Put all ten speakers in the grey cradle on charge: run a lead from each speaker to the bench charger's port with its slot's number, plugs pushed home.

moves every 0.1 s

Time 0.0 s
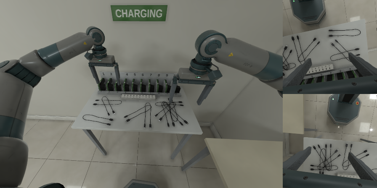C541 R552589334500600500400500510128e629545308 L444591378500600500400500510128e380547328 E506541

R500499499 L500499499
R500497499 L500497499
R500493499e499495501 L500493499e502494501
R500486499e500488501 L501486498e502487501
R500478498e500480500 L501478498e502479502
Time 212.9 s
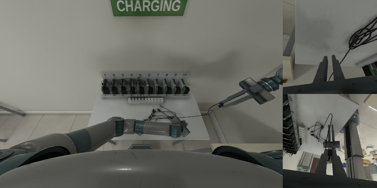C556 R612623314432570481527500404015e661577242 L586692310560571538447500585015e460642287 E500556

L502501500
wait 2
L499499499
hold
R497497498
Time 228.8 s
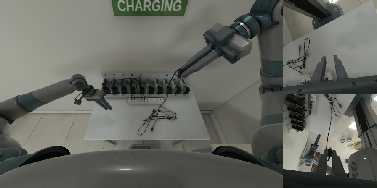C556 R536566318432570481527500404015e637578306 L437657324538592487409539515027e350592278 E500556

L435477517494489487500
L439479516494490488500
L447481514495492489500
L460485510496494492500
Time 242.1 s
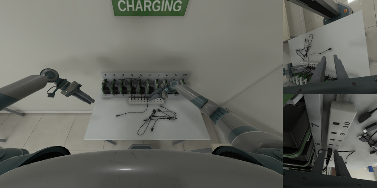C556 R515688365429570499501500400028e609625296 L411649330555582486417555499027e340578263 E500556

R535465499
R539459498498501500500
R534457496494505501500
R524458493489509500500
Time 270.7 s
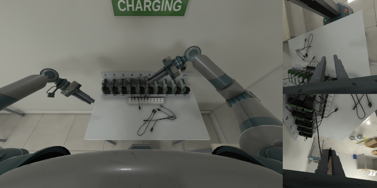C556 R510616352422561485519500402011e622603307 L411649330555582486417555499027e339578263 E500556

R532545539500506501500
R532545539500506501500
R531545539500506501500
R530545540501506501500e492508500
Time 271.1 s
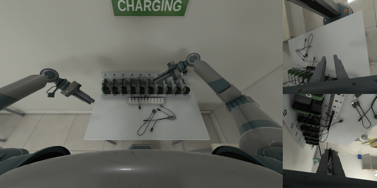C556 R521632366420559489513500401011e622607303 L411649330555582486417555499027e339578263 E500556

R528545541501506501500e489507504
R527545541501506501500
R524546541500506501500
R521546540500506501500
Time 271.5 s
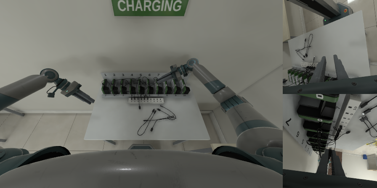C556 R530648381418558494507500400011e617610305 L411649330555582486417555499027e339578263 E500556

R517544536500505500500
R512541529500504500500
R507535519
R503528510
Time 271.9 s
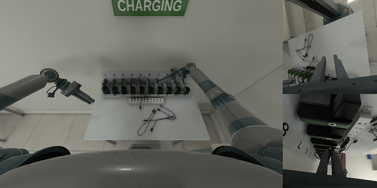C556 R535663391418557497503499400011e607612310 L411649330555582486417555499027e339578263 E500556

R501519504
R501512501501501499500
hold
R500502499
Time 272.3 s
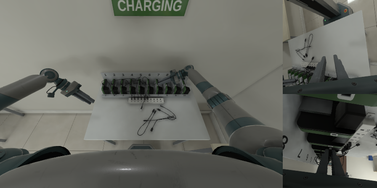C556 R535669393418557499501500400011e604614311 L411649330555582486417555499027e339578263 E500556

hold
hold
hold
R501499499500500501500
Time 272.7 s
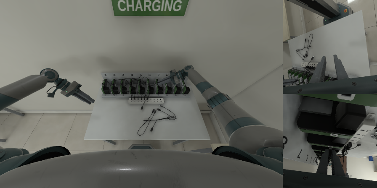C556 R535669393418557499501500400011e604614311 L411649330555582486417555499027e339578263 E500556

hold
hold
hold
hold
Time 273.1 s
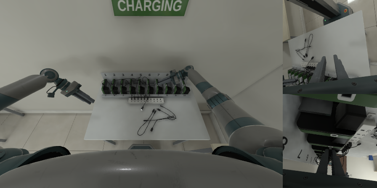C556 R535669393418557499501500400011e604614311 L411649330555582486417555499027e339578263 E500556

hold
hold
hold
hold
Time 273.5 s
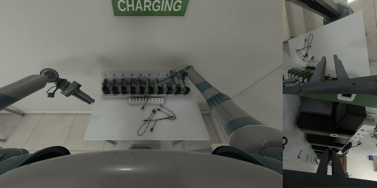C556 R535669393418557499501500400011e604614311 L411649330555582486417555499027e339578263 E500556

hold
hold
hold
hold
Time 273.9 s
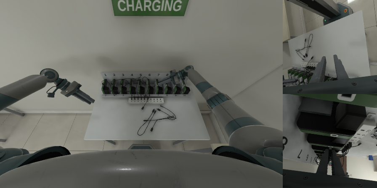C556 R535669393418557499501500400011e604614311 L411649330555582486417555499027e339578263 E500556

hold
hold
hold
hold
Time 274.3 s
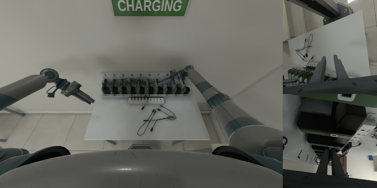C556 R535669393418557499501500400011e604614311 L411649330555582486417555499027e339578263 E500556

hold
hold
hold
hold
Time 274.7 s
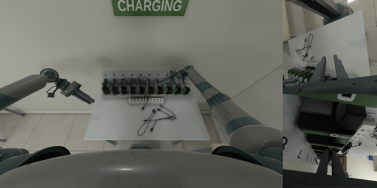C556 R535669393418557499501500400011e604614311 L411649330555582486417555499027e339578263 E500556

hold
hold
hold
hold
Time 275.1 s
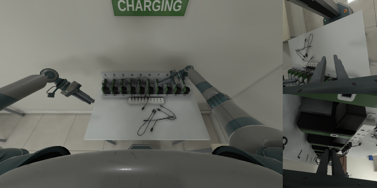C556 R535669393418557499501500400011e604614311 L411649330555582486417555499027e339578263 E500556

hold
hold
hold
hold
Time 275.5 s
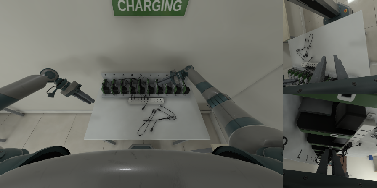C556 R535669393418557499501500400011e604614311 L411649330555582486417555499027e339578263 E500556

hold
hold
hold
hold
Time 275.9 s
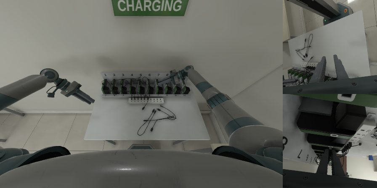C556 R535669393418557499501500400011e604614311 L411649330555582486417555499027e339578263 E500556

hold
R501500498
R501502498
R501503498
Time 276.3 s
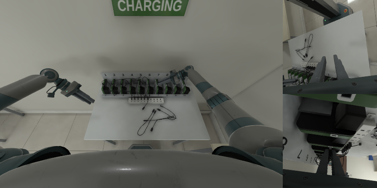C556 R535670393418557499501500400011e604614311 L411649330555582486417555499027e339578263 E500556

R501504498
R501505498500500499500
R501506499
R501507499
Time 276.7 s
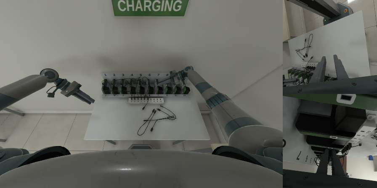C556 R535671393417556499502500400011e603614311 L411649330555582486417555499027e339578263 E500556

R501508499
R501509498
R501510498
L501499500
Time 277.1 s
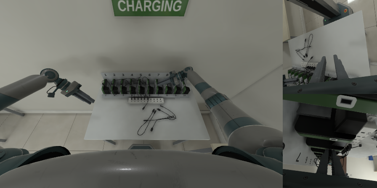C556 R535672393417556499502500400011e602615312 L411649331555582486417555499027e340578264 E500556

hold
R501507498
hold
hold
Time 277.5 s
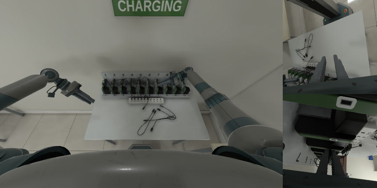C556 R535672394417556499502501400011e602615312 L411649331555582486417555499027e340578264 E500556

hold
R500505498
R500503499
R499501499
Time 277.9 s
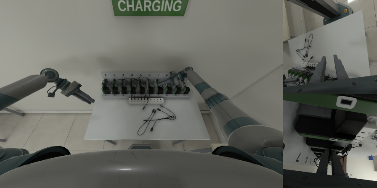C556 R535672393417556499502500400011e602615312 L411649331555582486417555499027e340578264 E500556

R499502499
R500503499
R500504499
R500506499
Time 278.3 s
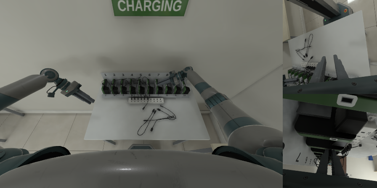C556 R535672393418557499502500400011e602615312 L411648331555582486417555499027e339578264 E500556

R500507499
hold
R500508499
hold
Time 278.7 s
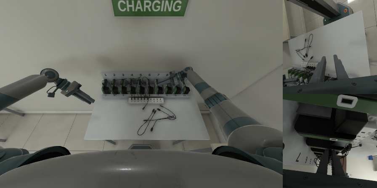C556 R535672394417556499502500400011e602615313 L411649331555582486417555499027e340578264 E500556

hold
R500503498500500499500
R501500498500500500513
R501499498
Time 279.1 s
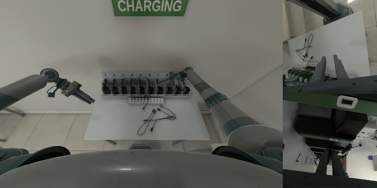C556 R535672393417556498502500400024e602615312 L411649331555582486417555499027e340578264 E500556

hold
hold
R501497498
R504496499
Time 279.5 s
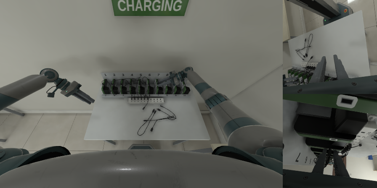C556 R535672393417556498502500400024e602615311 L411648330555582486417555499027e339578263 E500556

R509493500
R520487500
R530480499e518486501
R541471498499500500500
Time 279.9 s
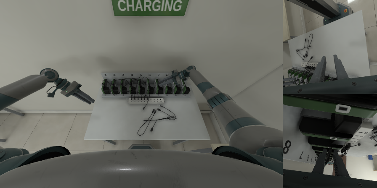C556 R541668393417556499502500400024e606613310 L411649330555582486417555499027e340578263 E500556

R547465497497501499500
R543464493492504498500
R532467488487507496500
R513474481480511493500
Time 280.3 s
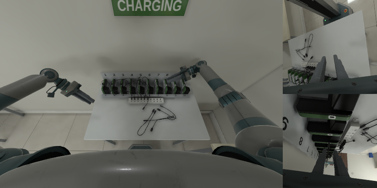C556 R555657392418558498497492400024e616606308 L411648330555582486417555499027e339578263 E500556

R496480476474515491500
R482488471471518489500
R473494469470519488503
R469499469470520488500
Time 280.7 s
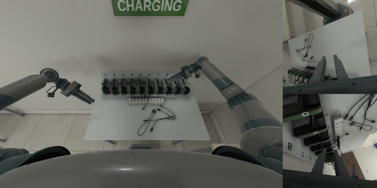C556 R552652384425565494478467408026e623603305 L411648330555582486417555499027e339578263 E500556

R467501470470522488500
R467503470471523487500e497495507
R466504470471523486500e494494510
R467505471473524485500
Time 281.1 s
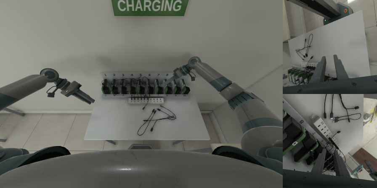C556 R539653373435575487446443438027e623602306 L411648331555582486417555499027e339578263 E500556

R466506471474525485500
R466507472475525484500
R466508472475526484500
R466510472477526483500
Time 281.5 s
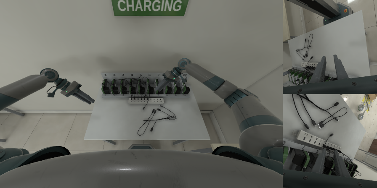C556 R529655364444581482424442471027e619602310 L411649330555582486417555499027e339578263 E500556

R467511473478527483500
R467512473479528482500
R468513474480529482500
R469516474481529481500
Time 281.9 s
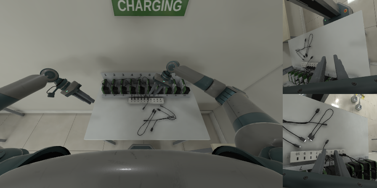C556 R516660354457587476410460517027e610604315 L411649330555582486417555499027e340578263 E500556

R470518475483529481500
R472523477484528481500
R476529480486527481500
R482538485489523484500
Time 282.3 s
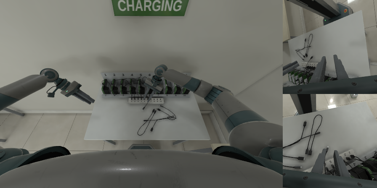C556 R506668346469591471416488553027e598608319 L411649330555582486417555499027e340578263 E500556

R488544489492518487500
R494546493495511492500
R497542496498506496500
R500532498
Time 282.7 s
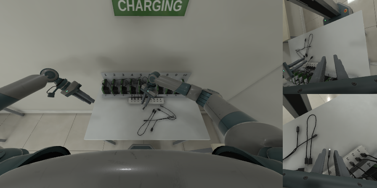C556 R503684343475591468425503566027e590614318 L411649330555582486417555499027e340578263 E500556

R500521498
R501509499
R501503499e498498502
hold
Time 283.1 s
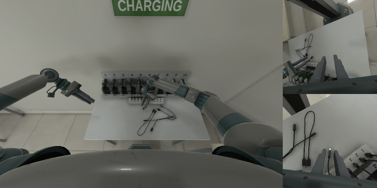C556 R502689343475592469426503567027e589616317 L411649330555582486417555499027e340578263 E500556

hold
hold
R502503499499500501496
R502507499498499502494
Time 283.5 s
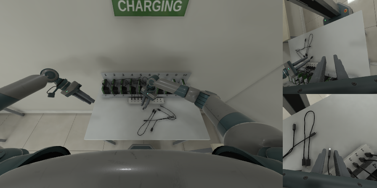C556 R502689343475592469426503567027e589616317 L411649330555582486417555499027e340578263 E500556

R502513499497499503500
R502517500498498503500
R501517499
R501514499
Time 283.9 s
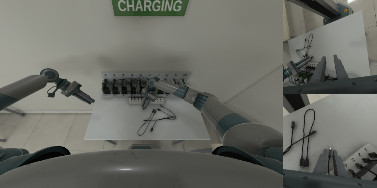C556 R503695343473590465424503565021e588618315 L411649330555582486417555499027e340578263 E500556

R501509499
R501505499500500500500
R501502499
hold
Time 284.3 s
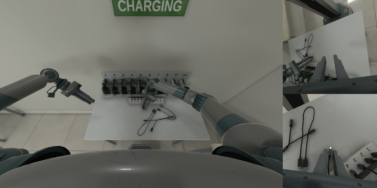C556 R503698343473590465424502565021e587619315 L411649330555582486417555499027e340578263 E500556

hold
R501499499500500500479
hold
hold
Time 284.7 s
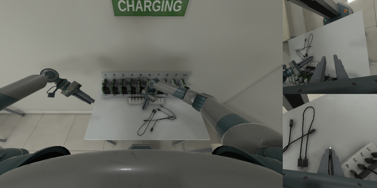C556 R503698343473590465424503565008e587619315 L411649330555582486417555499027e340578263 E500556

hold
hold
hold
R501496499
R501490499
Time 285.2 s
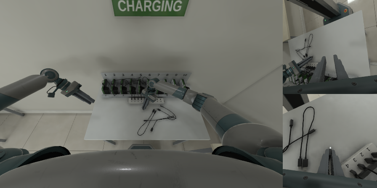C556 R503698343473590465424503565008e587619315 L411649330555582486417555499027e340578263 E500556

R502478499502500500500
R501466500504498500500
R501449502508496500500
R502435504512495500500e520473514
